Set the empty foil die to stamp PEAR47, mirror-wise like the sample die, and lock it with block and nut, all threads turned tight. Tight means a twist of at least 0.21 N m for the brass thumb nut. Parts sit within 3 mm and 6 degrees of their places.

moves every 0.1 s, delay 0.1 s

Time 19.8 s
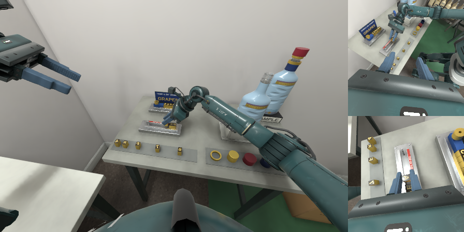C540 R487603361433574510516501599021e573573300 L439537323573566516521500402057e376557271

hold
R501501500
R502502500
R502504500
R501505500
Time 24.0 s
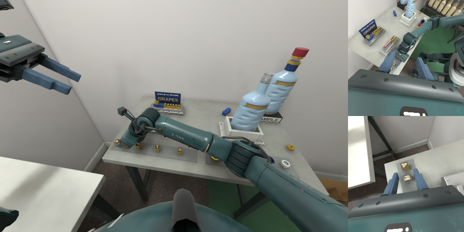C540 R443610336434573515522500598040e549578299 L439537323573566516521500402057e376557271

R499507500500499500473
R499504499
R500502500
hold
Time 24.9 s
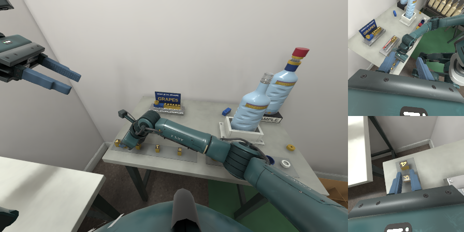C540 R443612336434573514520500598021e548579298 L439537323573566516521500402057e376557271

R508467504e505490506
R517471510500499500500
R529482518
R538493524500498500500
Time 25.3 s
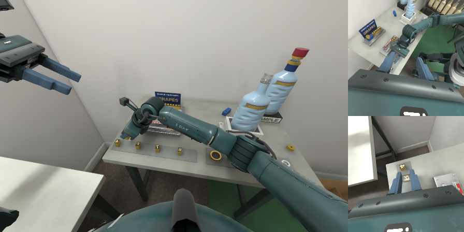C540 R448599339433573514519499598021e550575301 L439537323573566516521500402057e376557271

R542499527
R542500527499499501500
R542500526500498501500
R542500526500498500500
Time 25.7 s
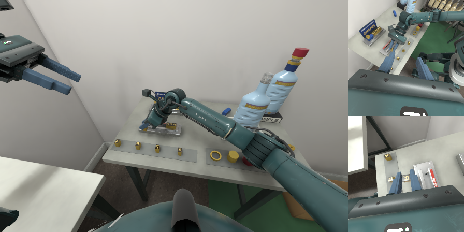C540 R467599351433573512517500598021e562573302 L439537323573566516521500402057e376557271

R538502524
R531504520500499500500
R520510513
R511513507
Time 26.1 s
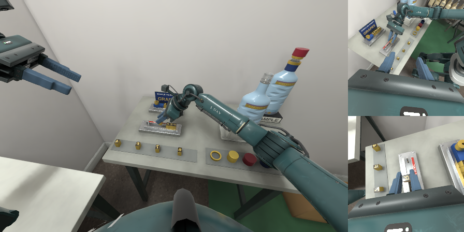C540 R482600361433573510515500599021e569572302 L439537323573566516521500402057e376557271

R504510502
hold
R500500500
hold
R500500500
R500501500
R501503500
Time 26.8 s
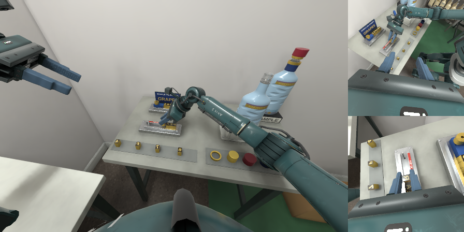C540 R484603362433573510515500599021e570573301 L439537323573566516521500402057e376557271

R502504500
R502505500
R502505500
R502505500
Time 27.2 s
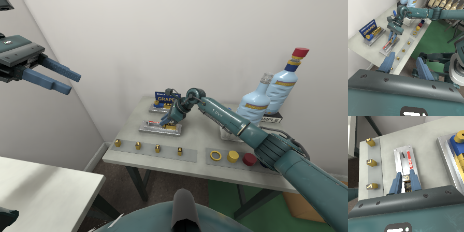C540 R484605362433573510515500599021e570574301 L439537323573566516521500402057e376557271

R502505499
R502504499
R502503500
R501502500
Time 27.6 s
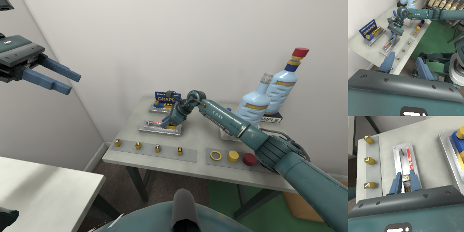C540 R485607362433573510515500599021e571575300 L439537323573566516521500402057e376557271

R501502500
R501502500
hold
hold
R501501500500500500515
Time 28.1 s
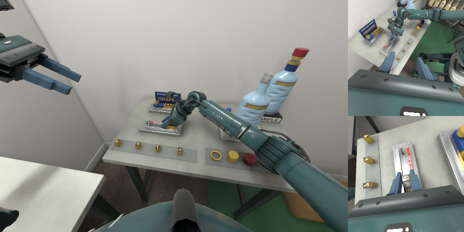C540 R485608362432573511515500599021e571575300 L439537323573566516521500402057e376557271

hold
R501500500
R500496500
R502485499
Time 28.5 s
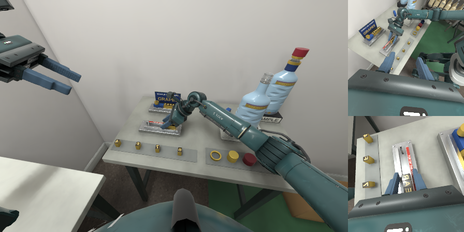C540 R485608362433573511515500599036e571575300 L439537323573566516521500402057e376557271

R501476497500500500504
R486480491
R467492483500499500500
R455499480500498500500
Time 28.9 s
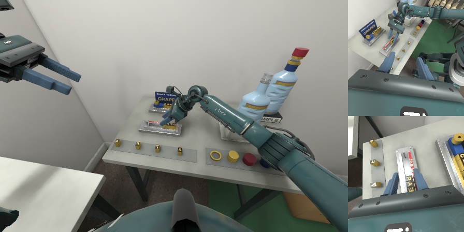C540 R484601360432573511515500599040e572573301 L439537323573566516521500402057e376557271

R453501479e470503503
R453501479500499500500e469503501
R453502478500498500500e468501500
R453503479
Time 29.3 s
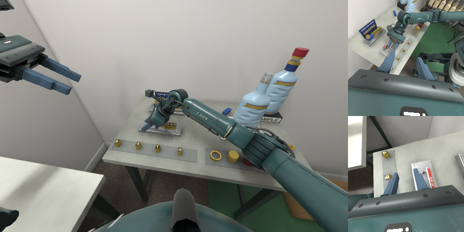C540 R463601350432573509513500599040e560574302 L439537323573566516521500402057e376557271

R453502479500499500500
R455503479500499500500
R459506481500499500500
R472514487
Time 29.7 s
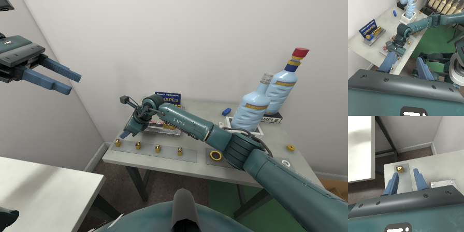C540 R443602341432573507511500599040e545573301 L439537323573566516521500402057e376557271

R487519494500499500500
R496513498
hold
hold
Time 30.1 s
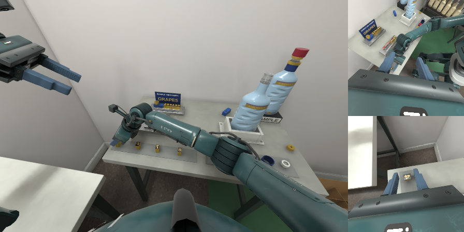C540 R435608337432573506510500600040e538574298 L439537323573566516521500402057e376557271

hold
R498506501
R496511502
R497511501
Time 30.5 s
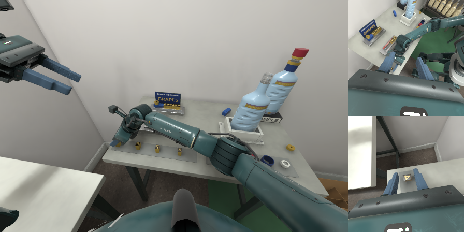C540 R434610337432573506510500600040e538574298 L439537323573566516521500402057e376557271

R499507501501500500473
R500504500
hold
hold
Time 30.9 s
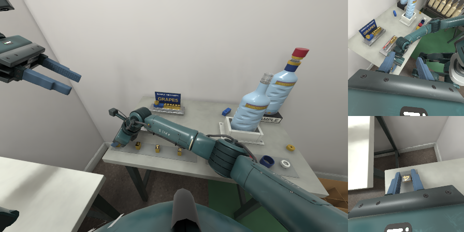C540 R434613338432573507509500600023e536575297 L439537323573566516521500402057e376557271

R500500500
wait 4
R500486500
R502472501
R510467506
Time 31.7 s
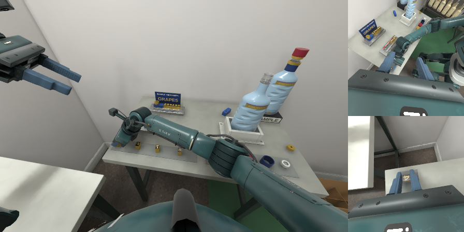C540 R434610337432573507510500600021e537574298 L439537323573566516521500402057e376557271

R521472512500501500500
R534483518
R543494522500502500500e531505504
R546499524e531506502
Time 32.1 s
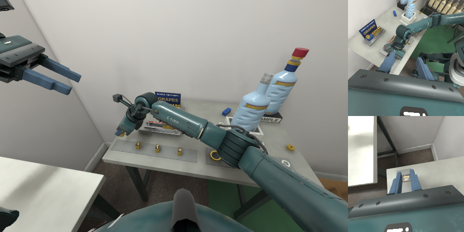C540 R443599342432573508511499599021e545570302 L439537323573566516521500402057e376557271

R546500525499502500500
R546500525
R546500524500502500500
R542501522
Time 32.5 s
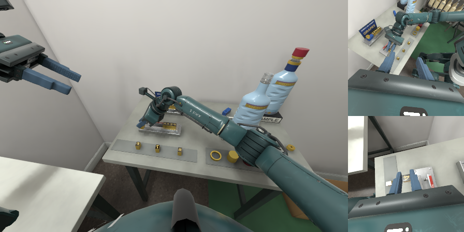C540 R463599354433573509513500599021e558572303 L439537323573566516521500402057e376557271

R536503520500501500500
R524510513
R513514507
R504511503
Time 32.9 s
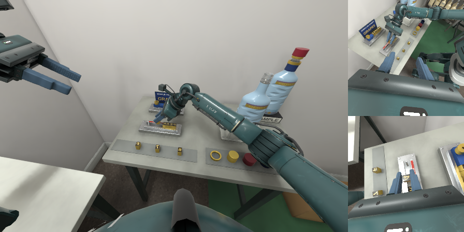C540 R478601362433573510515500599021e566572302 L439537323573566516521500402057e376557271

R501504501
hold
hold
hold
R501502500
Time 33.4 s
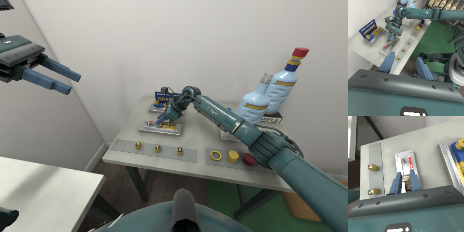C540 R480603363433573510515500599021e566573302 L439537323573566516521500402057e376557271

R501504500
R502505500
R502505500
R502505500
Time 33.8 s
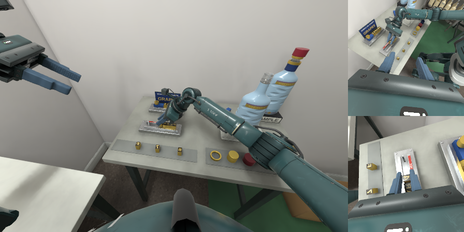C540 R480605363433573510515500599021e567573301 L439537323573566516521500402057e376557271

R502504499
R502504499
R502504500
R501503500
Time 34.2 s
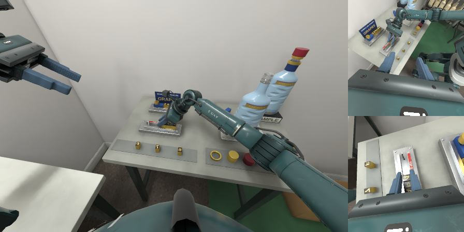C540 R481607363433573511515500599021e567574301 L439537323573566516521500402057e376557271

R501502500
R501502499
R501502500
hold
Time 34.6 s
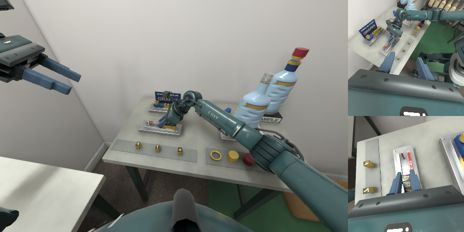C540 R481608363433573511515500599021e567575301 L439537323573566516521500402057e376557271

hold
R501501500500500500515
R501500500
hold
R500496499
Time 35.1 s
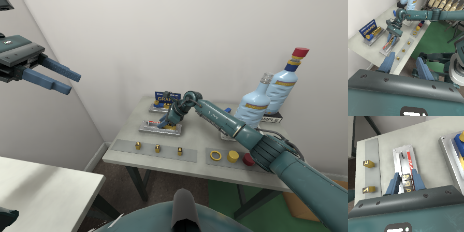C540 R481608363433573510515500599036e567575300 L439537323573566516521500402057e376557271

R503486499
R505478496500500500504
R503482481500499500500
R499491465500498499500
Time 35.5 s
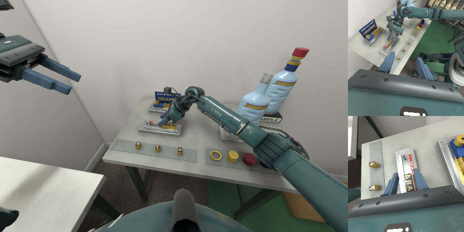C540 R483602361433573511515500599040e570573301 L439537323573566516521500402057e376557271

R496499455500497499500
R495502453499496499500
R495505454499496499500e512513489
R495509458500497499500e509514489
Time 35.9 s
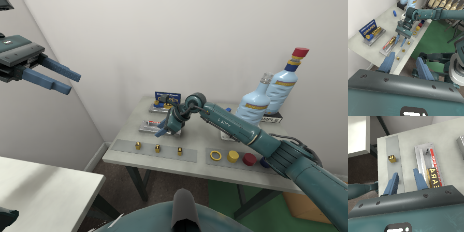C540 R482601341433574507510500599040e578577297 L439537323573566516521500402057e376557271

R497515471500498499500e506512490
R499518487
R499513496
hold
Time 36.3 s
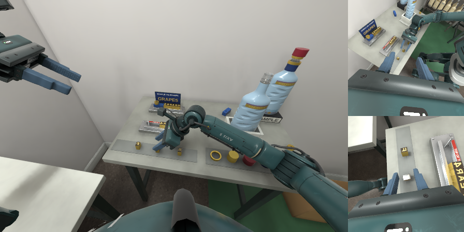C540 R481607330434575506508500600040e581582293 L439537323573566516521500402057e376557271

hold
hold
R498506500500499500500
R496511500500498500500
R497511500
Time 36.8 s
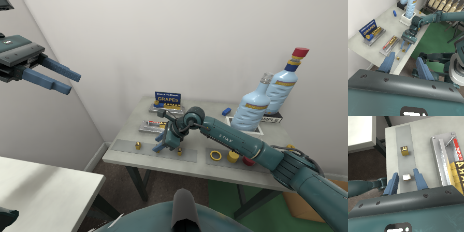C540 R480609330434575505508500600040e581583292 L439537323573566516521500402057e376557271

R499507500500500500473
R500504500
R500502500
hold
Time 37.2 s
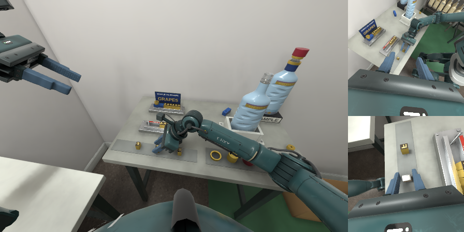C540 R479612330434575505507500600028e580584292 L439537323573566516521500402057e376557271

hold
hold
hold
R500487500500500500490
R500474501
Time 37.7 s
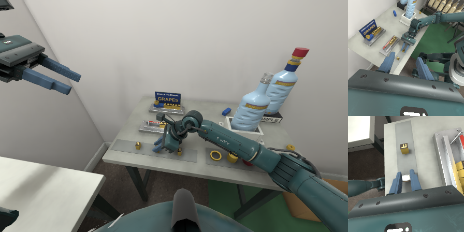C540 R479612330434575504507500600021e580584292 L439537323573566516521500402057e376557271

R499469508
R497471516500501500500
R496480529500503500500
R494492540500504500500
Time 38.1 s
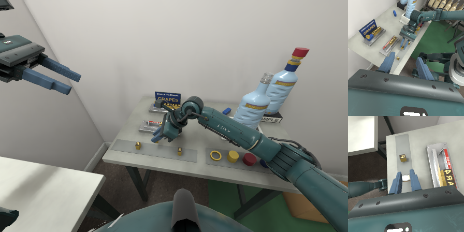C540 R478599336434575505508500600021e578578296 L439537323573566516521500402057e376557271

R493498546500504501500
R494499546500504501500
R496501541500503500500
R497505533501503500500
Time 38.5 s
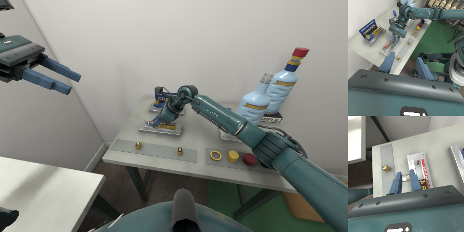C540 R476599355434575508513501599021e569573301 L439537323573566516521500402057e376557271

R500510521501502500500
R503513510
R502510503
hold
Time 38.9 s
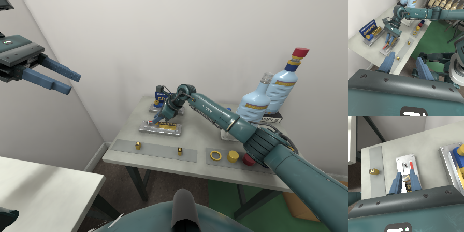C540 R476603363434575510515500599021e562570303 L439537323573566516521500402057e376557271

hold
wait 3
R501501501
R502502501
R502504500
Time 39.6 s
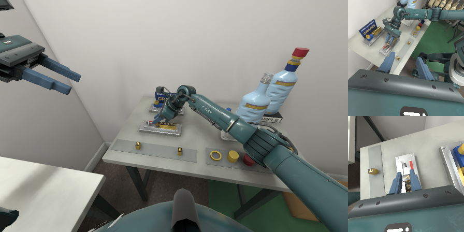C540 R476604363434575510515500599021e562571303 L439537323573566516521500402057e376557271

R502505500
R502505500
R502505499
R502505499
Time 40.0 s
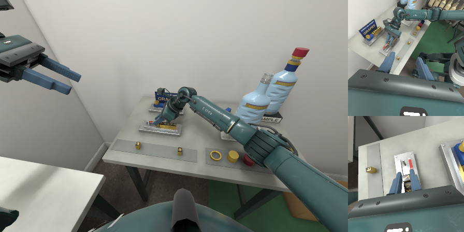C540 R477605363434575510515500599021e563572302 L439537323573566516521500402057e376557271

R502504500
R502503500
R501503499
R501503499
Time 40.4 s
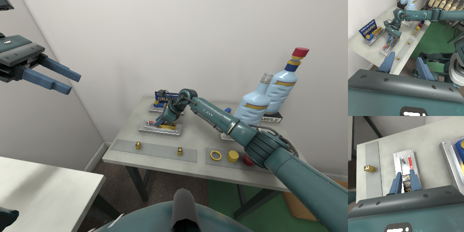C540 R477607363434575510515500599021e563573302 L439537323573566516521500402057e376557271

R501502500
hold
hold
R501500500500500500515
Le497495496
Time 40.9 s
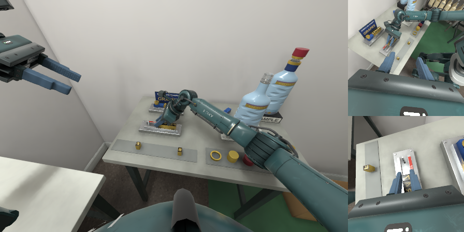C540 R477608363434575510515500599021e563573302 L439537323573566516521500402057e376557271

R502499500
R501495500 L501501502
R503484499500501500500 L507509510499499502500e502498505
R508474496500502500500 L514517519499498503500e507501513
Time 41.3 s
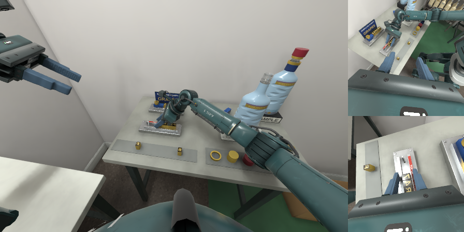C540 R478607363434575510515500599036e564573302 L439537323573566516521500402057e375556270

R524477488500507499500 L519521524499498504500e511507518
R539486480499511499500e547509485 L521523526499498504500e514507521
R546491476499513500500 L522522527499497504500
R547492476500513500500 L521522526499497504500
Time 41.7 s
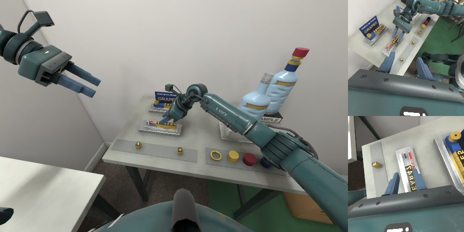C540 R488598358436575517525500597036e577573299 L447546333569570516524499403057e380558277

R546493475500512500500 L520523526499498504500
R547493475499512500500 L520523526499498504500
R547493475499511499500 L521523526499497504500
R547492475500511499500 L521523526499497505500
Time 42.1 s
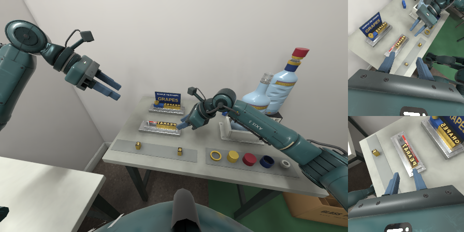C540 R509595347441575529543500590036e599575288 L456556344564575517527499404057e387561287

R548492475500513500500 L521523526499497505500
R548493476499514500514 L520522526499497504500
R548493476499515500500 L520523526499498504500
R549492475499515500500 L520523526499498504500
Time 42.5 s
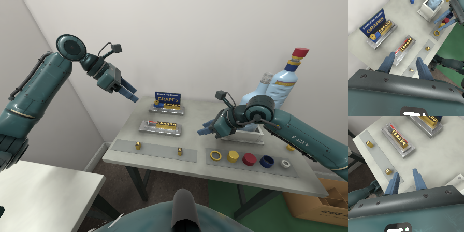C540 R530591336448576539560500580036e616571273 L465566356558579518531499405057e397563295

R548492475500514500500 L521522526499497504500
R547492476500514499500 L520522526499497504500
R541493479499512499500 L519521524500498504500
R533495483499509500500 L516518520500498503500
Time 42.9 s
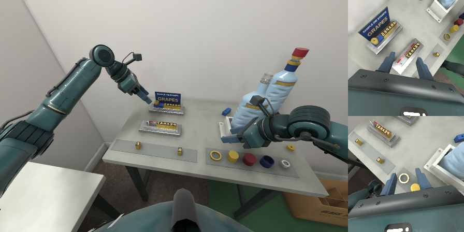C540 R551588325458576550576500565050e631560252 L475576368553583518534499406057e408564302

R518497490 L509510512500499502500
R506499497500501500500
hold
hold
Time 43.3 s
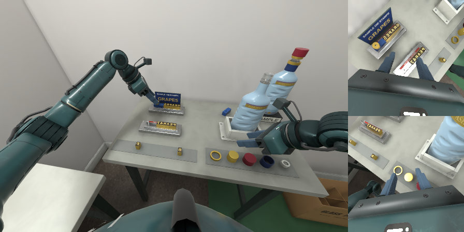C540 R560586321462576552581500559050e635549241 L479581373549585518535500406057e414563306

hold
hold
B500499500
B501495499
B503489497
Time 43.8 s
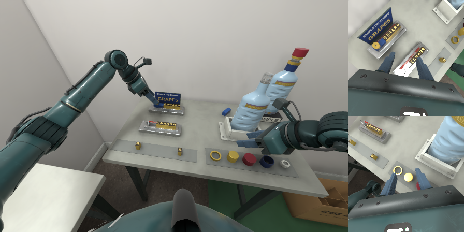C540 R560586321462577552581500559050e635550241 L479581373550585518535500406057e413563305

B506484495
B508479494
B509474493
R500500500 B510470491
